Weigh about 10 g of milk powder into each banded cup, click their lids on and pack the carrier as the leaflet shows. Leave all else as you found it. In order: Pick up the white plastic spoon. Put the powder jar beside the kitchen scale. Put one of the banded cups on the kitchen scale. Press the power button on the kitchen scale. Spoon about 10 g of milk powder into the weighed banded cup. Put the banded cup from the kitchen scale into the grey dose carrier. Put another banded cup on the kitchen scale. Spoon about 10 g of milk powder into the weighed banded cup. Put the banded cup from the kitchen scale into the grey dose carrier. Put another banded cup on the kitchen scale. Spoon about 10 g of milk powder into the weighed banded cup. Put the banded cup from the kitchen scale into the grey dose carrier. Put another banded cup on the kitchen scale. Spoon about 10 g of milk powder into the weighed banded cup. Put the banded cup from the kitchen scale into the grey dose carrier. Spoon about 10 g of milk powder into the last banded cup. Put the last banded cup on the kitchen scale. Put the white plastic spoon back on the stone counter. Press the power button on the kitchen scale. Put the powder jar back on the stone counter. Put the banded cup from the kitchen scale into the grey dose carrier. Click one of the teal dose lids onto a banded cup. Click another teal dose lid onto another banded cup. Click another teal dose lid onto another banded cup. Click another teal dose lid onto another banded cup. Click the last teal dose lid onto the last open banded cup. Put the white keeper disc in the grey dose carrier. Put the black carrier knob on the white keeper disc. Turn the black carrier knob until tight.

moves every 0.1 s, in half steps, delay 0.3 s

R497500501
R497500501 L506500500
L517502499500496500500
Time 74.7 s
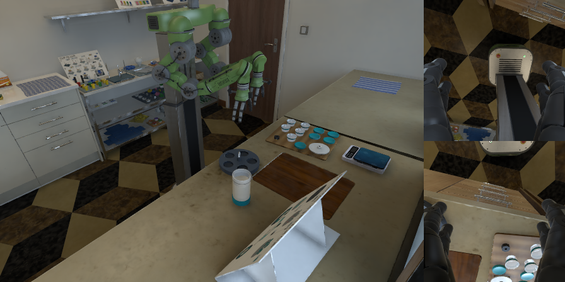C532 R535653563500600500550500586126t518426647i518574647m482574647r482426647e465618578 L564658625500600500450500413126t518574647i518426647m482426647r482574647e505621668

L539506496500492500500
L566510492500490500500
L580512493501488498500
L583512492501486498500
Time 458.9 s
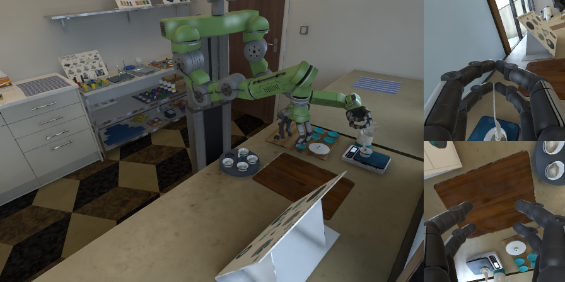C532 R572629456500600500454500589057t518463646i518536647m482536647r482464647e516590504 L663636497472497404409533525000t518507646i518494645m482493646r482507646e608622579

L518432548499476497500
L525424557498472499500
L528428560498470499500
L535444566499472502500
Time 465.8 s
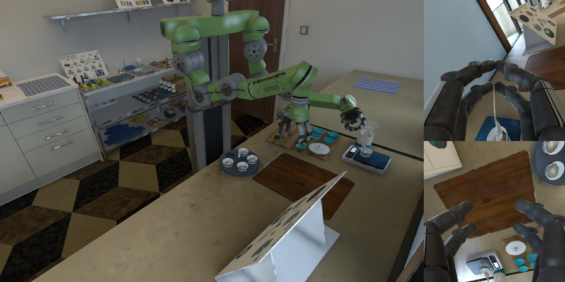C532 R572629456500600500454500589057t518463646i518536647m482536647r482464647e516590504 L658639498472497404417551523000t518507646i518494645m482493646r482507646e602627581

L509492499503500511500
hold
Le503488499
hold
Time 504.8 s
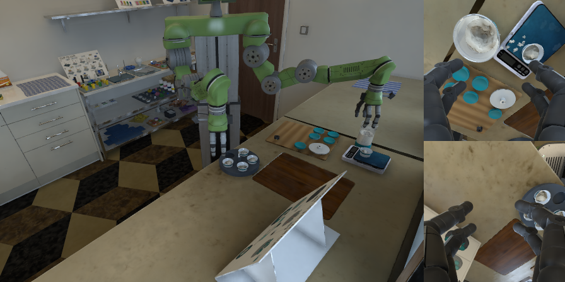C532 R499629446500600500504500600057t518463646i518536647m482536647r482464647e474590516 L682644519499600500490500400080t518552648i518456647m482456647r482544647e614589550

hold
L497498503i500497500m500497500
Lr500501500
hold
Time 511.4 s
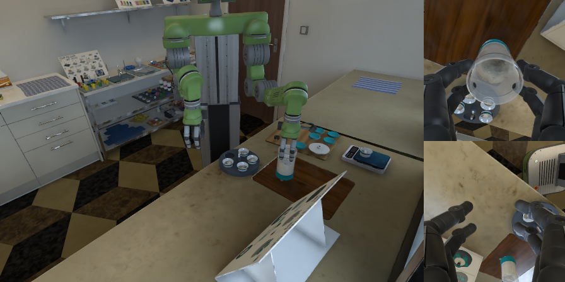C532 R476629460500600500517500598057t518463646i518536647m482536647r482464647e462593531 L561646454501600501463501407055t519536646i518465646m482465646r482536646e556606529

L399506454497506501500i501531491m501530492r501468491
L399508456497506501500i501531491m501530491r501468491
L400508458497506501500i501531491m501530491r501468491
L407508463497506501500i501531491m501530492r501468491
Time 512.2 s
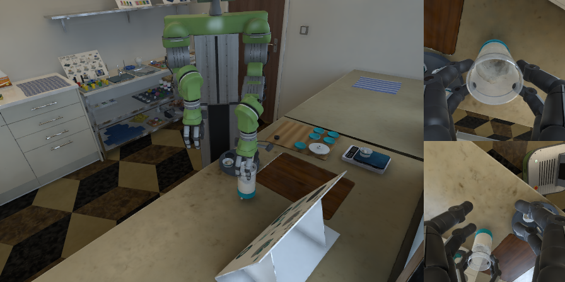C532 R476629460500600500517500598057t518463646i518536647m482536647r482464647e462593531 L522651437501600501456501410055t519536646i518465646m482465646r482536646e537603511

L499522502i502531491m502530492r502468491
L499520502t499485496i501523494m501523494r501476494
L501512503t500495499i500508499m500508499r500491499
Lt500501500i500499500m500500501r500501500
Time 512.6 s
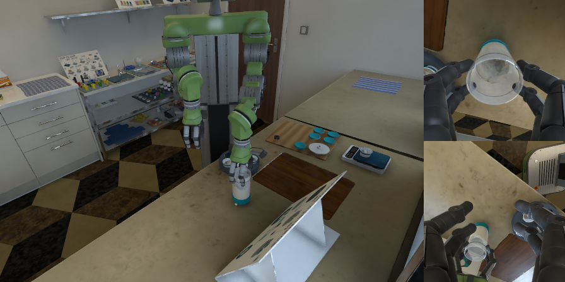C532 R476629460500600500517500598057t518463646i518536647m482536647r482464647e462593531 L520656435500600500456500410055t519536646i518465646m482465646r482536646e536606510

Lt500501500i500499500m500499500r500501500
Lt500502500i500499500m500499500r500502500
Lt500502500i500498500m500498500r500502500
Lt500505500i500494500m500495500r500505500
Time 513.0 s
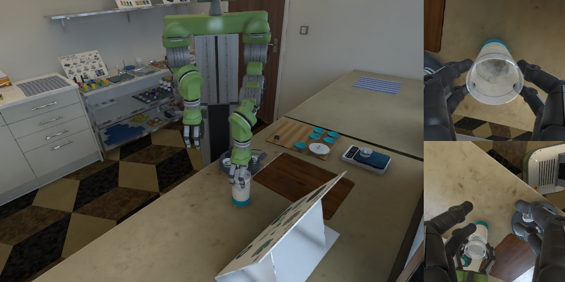C532 R476629460500600500517500598057t518463646i518536647m482536647r482464647e462593531 L520657435500600500456500410059t519538646i518463646m482463647r482538646e536607510

Lt500511500i500488500m500488500r500511500
Lt500509500m500490500r500509500
Li500494500
Lm500498500
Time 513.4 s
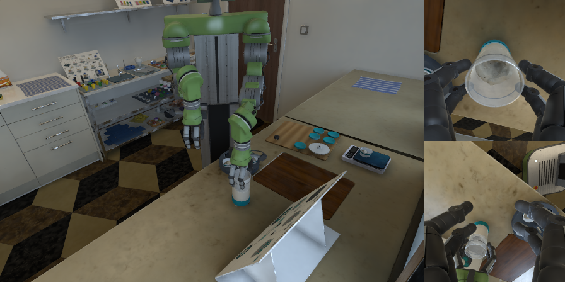C532 R476629460500600500517500598057t518463646i518536647m482536647r482464647e462593531 L520658435500600500456500410071t519544646i518457646m482457647r482543646e536607510

hold
hold
Lt499500500
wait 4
R503498503 L503498503
hold
L501498503
hold
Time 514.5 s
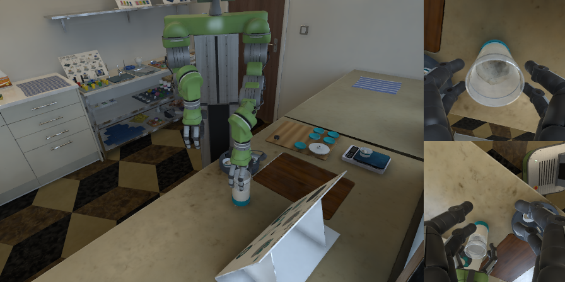C532 R476629460500600500517500598057t518463646i518536647m482536647r482464647e462593531 L520658435500600500456500410082t518549646i518451646m482451647r482549646e537607510

hold
L501482503
L503462503
L520444511500498500500
L542438520500494500500t500497500i500503500m500503500r500497500
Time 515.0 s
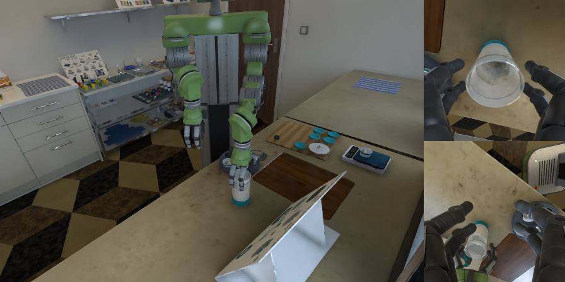C532 R477629460500600500517500598057t518463646i518536647m482536647r482464647e462593531 L520658435500600500456500410082t518549646i518451646m482451647r482549646e537607510

L570454530500488500500t500492500i500509500m500508500r500491500
L593478537501482498500t500488500i500512500m500512500r500488500
L604496541503480499500t500499500i500503500m500503500r500497500
L606502542502482501500t500492500i500514499m500514499r500486499
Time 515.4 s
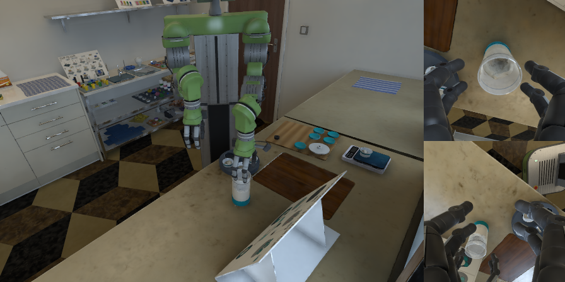C532 R476629460500600500517500598057t518463646i518536647m482536647r482464647e462593531 L526646438500600499459499409079t518547646i518452646m482452647r482548646e541603513

L604508541502482501500t500497500i500503500m500504500r500497500
R499500502 L604510543503482499500t500492499i500510499m500510499r500490499
L604510543503480499500t501500500i500498500m500498500r500503500
L604508541501480498500t500501500
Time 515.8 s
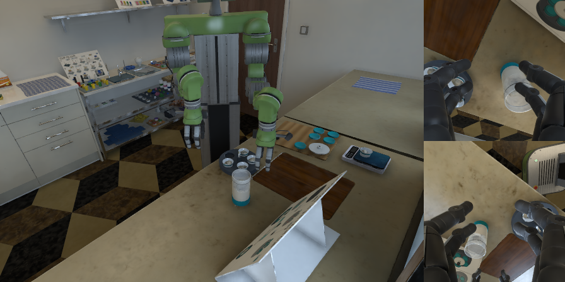C532 R477629460500600500517500598057t518463646i518536647m482536647r482464647e462593531 L548645446500600499472499404058t518538646i518464646m482464646r482536646e551606522

L604508541501482498500i500496501r500504501
L602510540503482499500
L602510540502482501500
L601508540500482500500
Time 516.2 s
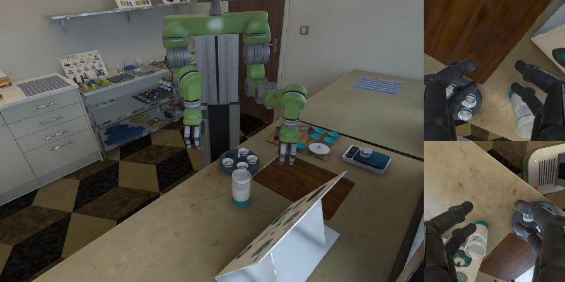C532 R477629460500600500517500598057t518463646i518536647m482536647r482464647e462593531 L571648454500600499486499401055t518536646i518465646m482465646r482536646e560608528

L602508542501480498500
L602508542501480498500
L602508540501482498500
L601506540501482498500
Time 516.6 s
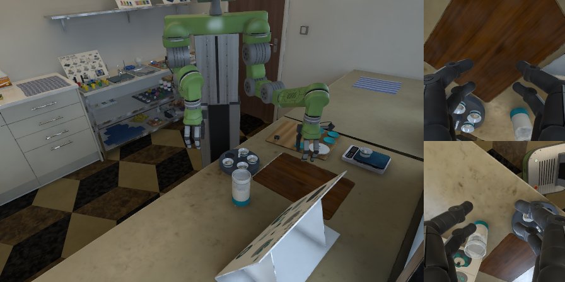C532 R477629460500600500517500598057t518463646i518536647m482536647r482464647e462593531 L594650462499600499500499400057t518537646i518464647m482464646r482537647e569610533

L599508539501482498500
L601508540501482498500
L598508541501482498500
L600506542499482497500
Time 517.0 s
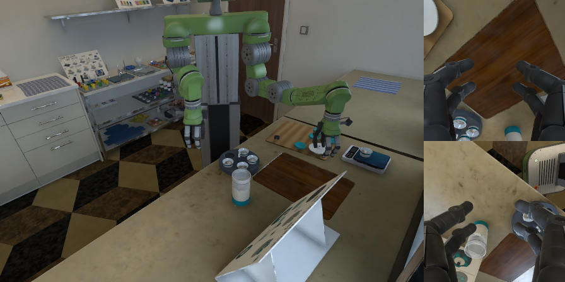C532 R477629460500600500517500598057t518463646i518536647m482536647r482464647e462593531 L616652471500600500514500401057t518537646i518464647m482464646r482537647e579610534

L601506540499480497500
L601508540498480499500
L599510539499482497500
L599512539499482497500
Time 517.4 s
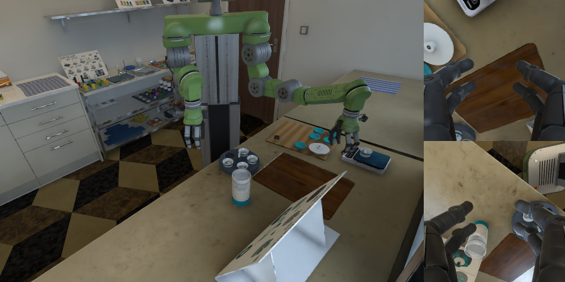C532 R477629460500600500517500598057t518463646i518536647m482536647r482464647e462593531 L639654479500600500528500404057t518537646i518464647m482464646r482537647e590609535

L597512539499482497500
L591512537499482497500
L567510527499488497500
L542506518499492497500
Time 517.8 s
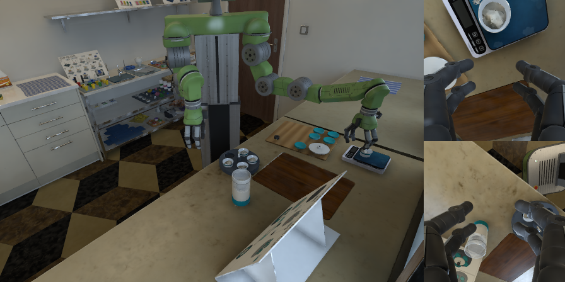C532 R477629460500600500517500598057t518463646i518536647m482536647r482464647e462593531 L661657487499600500541500409057t518537646i518464647m482464646r482537647e604606535

L518502508
hold
hold
hold
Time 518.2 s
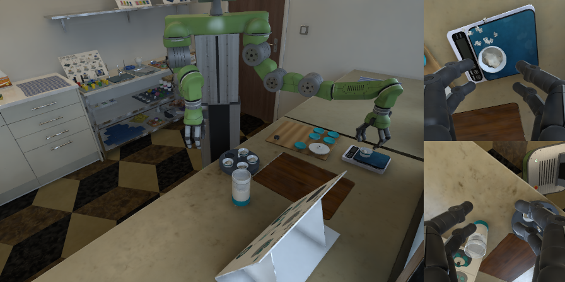C532 R477629460500600500517500598057t518463646i518536647m482536647r482464647e462593531 L675660492499600500549500413057t518537646i518464647m482464646r482537647e611603536

hold
hold
L497498503
L495498503
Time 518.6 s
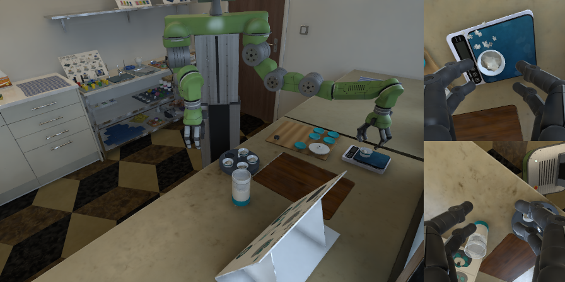C532 R477629460500600500517500598057t518463646i518536647m482536647r482464647e462593531 L675660492500600500549500413057t518537646i518464647m482464646r482537647e611603536

hold
hold
hold
L496510505500506500500
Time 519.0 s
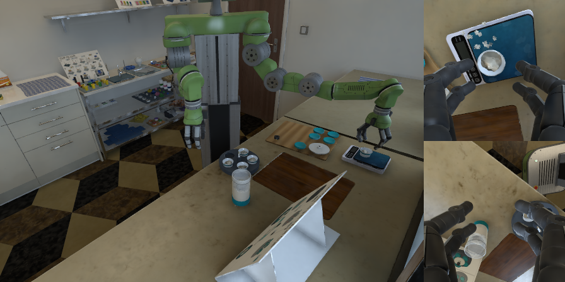C532 R477629460500600500517500598057t518463646i518536647m482536647r482464647e462593531 L675660492500600500549500413057t518537646i518464647m482464646r482537647e611604536

L496526507500514500500
L495542509500516500500
L495546509500516500500
L496540507
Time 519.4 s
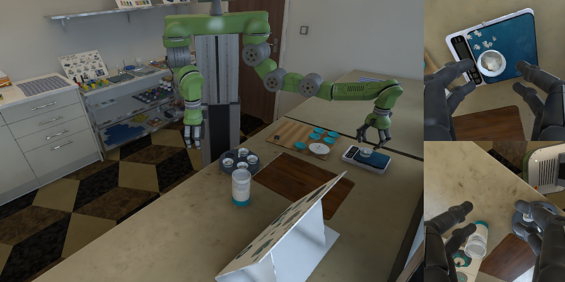C532 R477629460500600500517500598057t518463646i518536647m482536647r482464647e462593531 L675663492500600500544500410057t518537646i518464647m482464646r482537647e611605536

L497530503501504498500
L497516503
hold
hold
